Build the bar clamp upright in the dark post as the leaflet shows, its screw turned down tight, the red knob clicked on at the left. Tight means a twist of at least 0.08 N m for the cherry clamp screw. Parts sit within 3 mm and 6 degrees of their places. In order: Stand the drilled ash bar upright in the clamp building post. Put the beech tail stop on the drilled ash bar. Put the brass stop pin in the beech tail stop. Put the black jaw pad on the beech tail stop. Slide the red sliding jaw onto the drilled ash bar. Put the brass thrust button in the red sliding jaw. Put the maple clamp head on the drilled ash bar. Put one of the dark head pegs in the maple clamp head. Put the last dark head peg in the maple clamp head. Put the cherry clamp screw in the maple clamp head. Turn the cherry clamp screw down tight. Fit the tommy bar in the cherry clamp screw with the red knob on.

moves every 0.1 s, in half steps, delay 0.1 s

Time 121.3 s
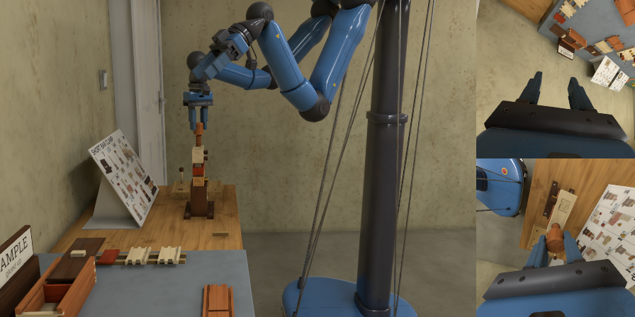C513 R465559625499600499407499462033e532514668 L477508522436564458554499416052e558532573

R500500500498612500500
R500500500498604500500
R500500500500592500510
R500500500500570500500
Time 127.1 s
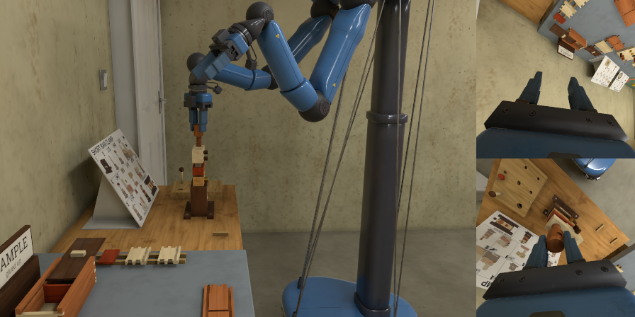C513 R465560625499600499563500422033e532514668 L477508522436564458554499416052e558532573

R500500498498614500500
R500500498498614500500
R502500500496614498500
R502500500496614498500
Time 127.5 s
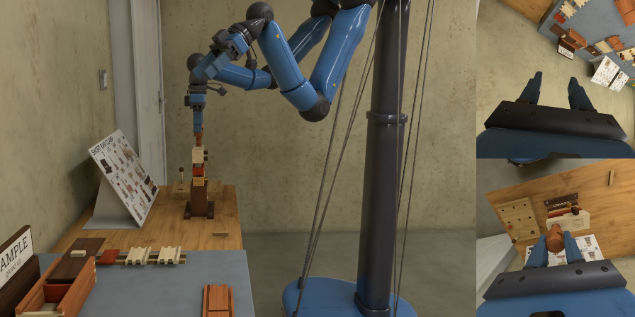C513 R465560625499600499480499402033e532514668 L477508522436564458554499416052e558532573

R500500498498614498500
R500500498498614500500
R500502498498614500500
R500502498496614500500
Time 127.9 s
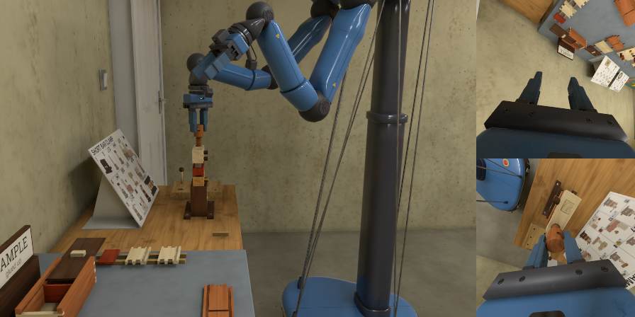C513 R465561625499600500412499452033e532514668 L477508522436564458554499416052e558532573

R500502498496614500500
R500502498498612500500
R500502500498604498500
R500502500498592500510
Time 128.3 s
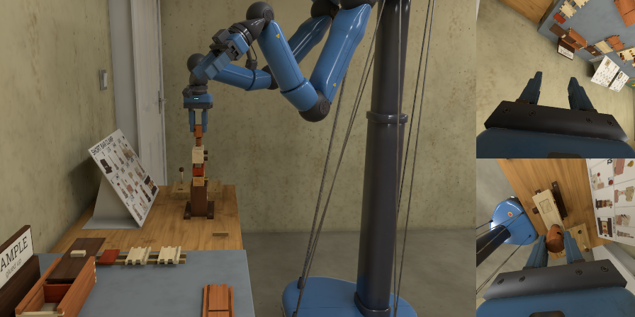C513 R465561625499600499403499524033e532514668 L477508522436564458554499416052e558532573

R500500500498570500500
R500500500500548500500
R500500498500524500500
hold
